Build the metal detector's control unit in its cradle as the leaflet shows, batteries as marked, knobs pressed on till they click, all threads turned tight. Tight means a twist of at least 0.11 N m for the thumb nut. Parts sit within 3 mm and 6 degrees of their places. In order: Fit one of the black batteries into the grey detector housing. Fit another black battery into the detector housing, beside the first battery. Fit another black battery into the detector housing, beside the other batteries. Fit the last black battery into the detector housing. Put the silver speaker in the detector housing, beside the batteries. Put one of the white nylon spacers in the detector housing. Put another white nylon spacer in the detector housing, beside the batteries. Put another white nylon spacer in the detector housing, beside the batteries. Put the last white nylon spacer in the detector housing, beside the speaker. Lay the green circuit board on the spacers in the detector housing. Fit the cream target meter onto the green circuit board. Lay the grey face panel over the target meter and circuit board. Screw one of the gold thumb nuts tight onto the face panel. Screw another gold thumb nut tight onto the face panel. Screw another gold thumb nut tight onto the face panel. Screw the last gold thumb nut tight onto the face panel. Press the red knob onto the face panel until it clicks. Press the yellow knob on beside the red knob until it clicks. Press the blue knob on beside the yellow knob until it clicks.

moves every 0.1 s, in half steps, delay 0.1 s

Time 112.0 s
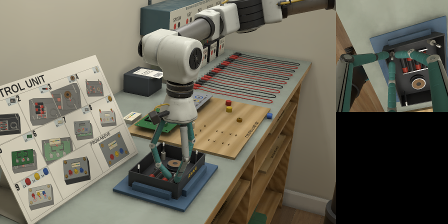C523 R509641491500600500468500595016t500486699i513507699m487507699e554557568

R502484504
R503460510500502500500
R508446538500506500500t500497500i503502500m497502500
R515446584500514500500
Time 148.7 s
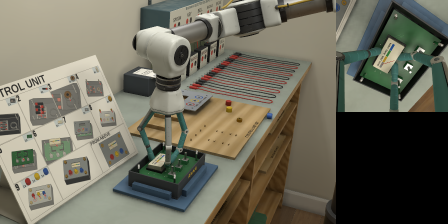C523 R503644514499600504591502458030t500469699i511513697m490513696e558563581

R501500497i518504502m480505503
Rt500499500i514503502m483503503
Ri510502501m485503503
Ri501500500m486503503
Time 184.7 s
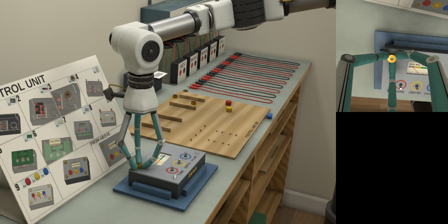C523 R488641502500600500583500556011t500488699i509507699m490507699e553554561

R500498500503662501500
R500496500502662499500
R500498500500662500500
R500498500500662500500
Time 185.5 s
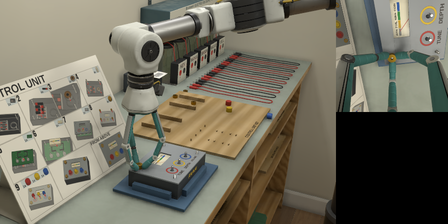C523 R487641501500600500536500407011t500488699i510507699m491507699e554556561

R503498501500660500500
R503496501500654500500
R503496501502612499500
R502498499500564500500t500510497i488491495m511489495
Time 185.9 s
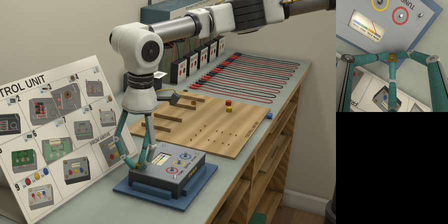C523 R487641502500600500453500412011t500488699i510507699m491507699e554557561

Rt500511496i487491494m512489494
Ri488492495m511490495
Rt500511496i487492495
hold
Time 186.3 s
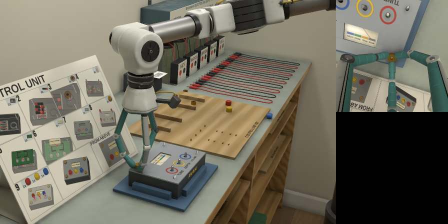C523 R487641502500600500437500422012t500487699i511506699m490506699e554557561

R502496499500474500500t500506498i494496497m506495497
R503496501500426500500t500501500i501500500m501500500
R503494501500382500500t500499500i501500500m499501500
R502494499501354502500t500498500i502500500m499501500
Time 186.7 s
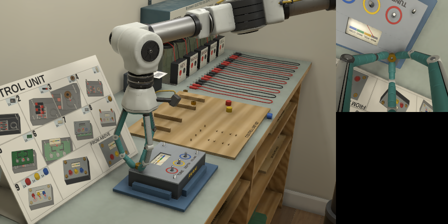C523 R487641502500600499455500411014t500486699i512508699m489506699e554557561

R502496499501344502500t500498500i502500500m499501500
R502498499501340502500t500497500i502500500m498501500
R502498499500340500500t500498500m498501500
R502498499500338500500
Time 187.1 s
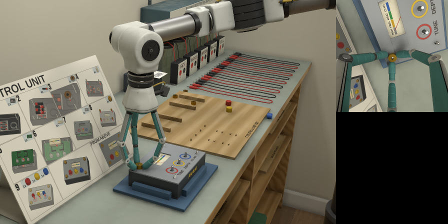C523 R487640502500600500548500412020t500482699i514508699m487508699e553555561

R504498498500338500500i501501500m498501500
R504498498500338500500t500499500m498501500
R504498498501340502500i501501500m498501500
R502498499501340502500
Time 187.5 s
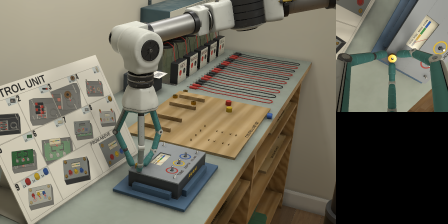C523 R487640502500600500596500472023t500482699i515509699m485509699e553554561

R502498499500338500500i501500500
R502498499500338500500
R502498499500338500500
R502498499500340500500
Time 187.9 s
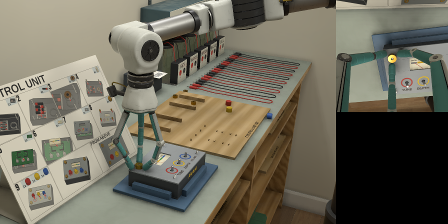C523 R487640502500600500582500557024t500481699i516509699m484509699e553553561

R502498499500340500500
R502498499500340500500
R502500499500338500500e501504497
R502500499500338500500
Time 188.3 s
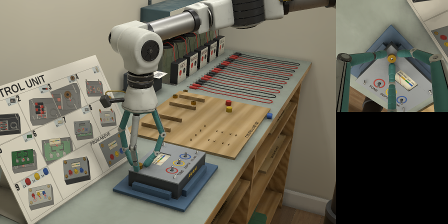C523 R487640502500600500507500600024t500481699i516509699m484509699e553553561

R502500499500338500500
R502498499500338500500
R504498498500338500500
R504498498500338500500
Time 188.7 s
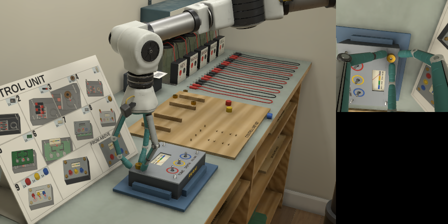C523 R487640502500600500419500559025t500481699i517510699m484509699e553553561

R502498499500340500500t500504500i496497500m504498500
R502498499500340500500
R502498499500366500500t500504500i496498500m504498500
R502498499500412500500t500499500i496498500m504498500
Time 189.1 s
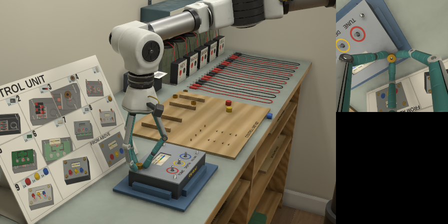C523 R487640502500600500401500486017t500485699i513507699m487508699e553552561

Ri496498500m504498500
Rt500501500i500499500m500499500
Rt500507498i492495497m507496497
Rt500513496i485491493m515492493
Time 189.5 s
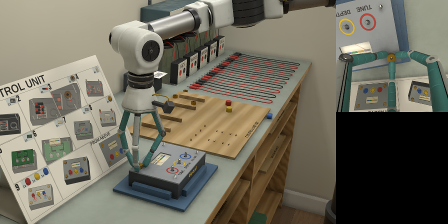C523 R487640502500600500409500459015t500484699i511507700m489506700e553552561

R503498501500508500500t500516494i479487490m520489491
R502498499500550500500i481487491
R503498501500598500500
R502496499500636500500m518488492
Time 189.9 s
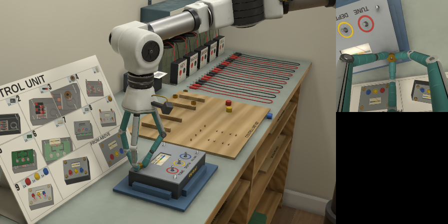C523 R487641502500600500404500471011t500487698i510506699m492507698e553552561

R504496498500652500500i480489491m516487492
R504496498500658500500
R504496498500660500500
R501498497500662500500
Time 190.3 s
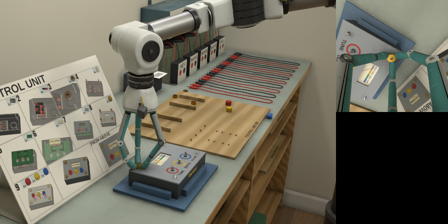C523 R487641502500600500414500551011t500487698i510506699m492506699e553552561

R501498497500662500500
R501496497500662500500e502510495
R501496497500662500500
R501496497500662500500m517486492
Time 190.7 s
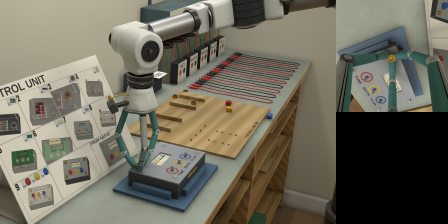C523 R487641502500600500486500599011t500487698i510506699m491507699e553553561

R501496497501660502500
R501496497501660502500
R499496498501660502500
R500496500500662500500
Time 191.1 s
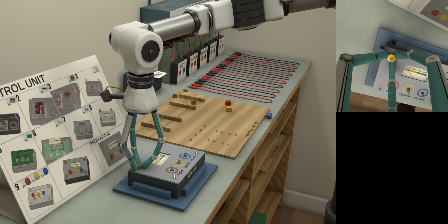C523 R488641502500600500568500573011t500487698i509507699m491507699e553554561

R500496500500662500500
R500496500500662500500
R500496500501662502500
R498496501501662502500
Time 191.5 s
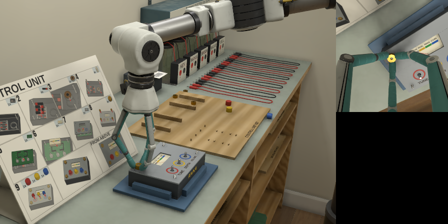C523 R488641501500600500600500492011t500487698i509507699m491506699e553555561

R498496501500662500500
R498496501500662500500m517485491
R499496503502662499500
R501496502502662499500e504512494
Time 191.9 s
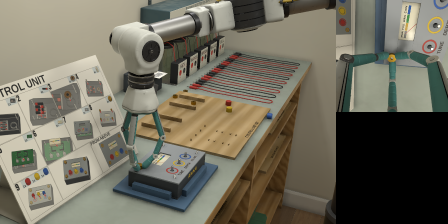C523 R488641501500600499556500417011t500487698i510507699m491506699e553555561

R501496502500662500500
R501496502500662500500
R501496502500652500500
R501496502500612500500
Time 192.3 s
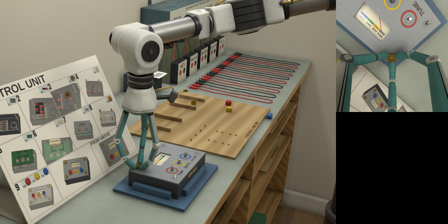C523 R487641501500600500471500404011t500487698i510507699m491506699e554557561

R503496501
hold
R503496501500508500500
hold
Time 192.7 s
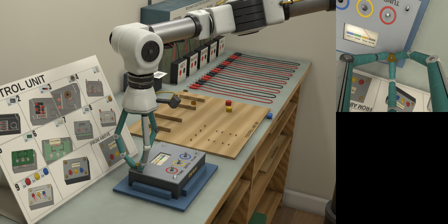C523 R487641502500600500437500422011t500487698i510506699m491506699e554558561

hold
R503496501500452500500t500507497i490495496m508492496
R503494501500402500500t500501500i500500501m500500501
R503494501501364502500t500499500i501500500m499501500
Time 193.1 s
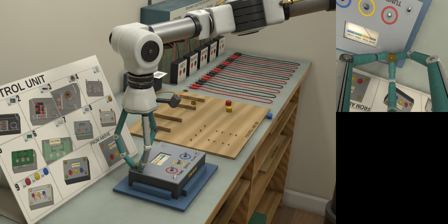C523 R487641501500600499446500416012t500486698i510507699m490506699e554557561

R503494501501350502500t500499500i502499500
R502496499501344502500t500498500i502499499m499501499
R502498499500342500500t500498500i501500499m499501500
R502498499500342500500t500499500i501500499m499501500
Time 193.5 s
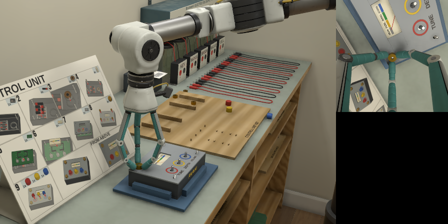C523 R487640502500600500525500403018t500484699i513508699m488507699e554556561

R502498499500342500500t500501500
R502498499500342500500
R502498499501342502500t500499500i502501500m497501500
R504498498501342502500t500499500m498501500
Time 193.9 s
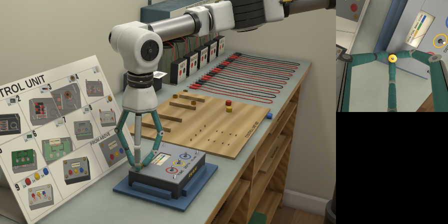C523 R487640502500600500591500458019t500484699i514509699m487508699e553555561

R504498498500344500500t500499500m498501500
R503498501500344500500t500499501i501500501
R502498499500342500500t500498501m499500500
R502498499500342500500m499500500
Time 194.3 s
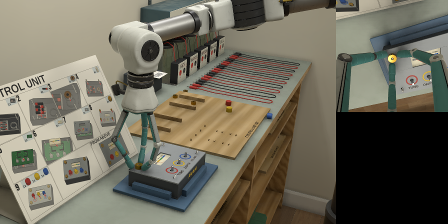C523 R487640502500600500586500552023t500482699i516509699m485509699e553554561

R502498499500342500500
R502498499500342500500
R502498499500342500500
R502498499500342500500
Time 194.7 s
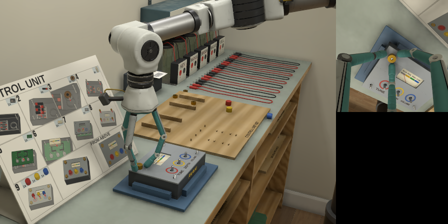C523 R487640502500600500515500599024t500481700i516509700m484509699e553553560

R502498499500342500500
R502500499500344500500
R502500499500344500500
R502498499500342500500
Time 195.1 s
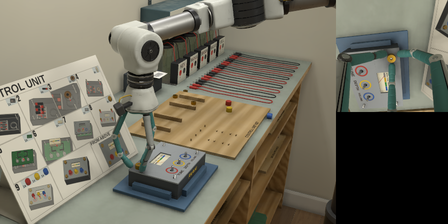C523 R487640502500600500434500575024t500481700i516509699m484509699e553552560

R504498498500342500500t500503500i498498500m502499500
R504498500500342500500t500505500i496497500m504498500
R503498501500358500500t500505500i496498500
R503498501500440500500t500505500i496498500m504498500
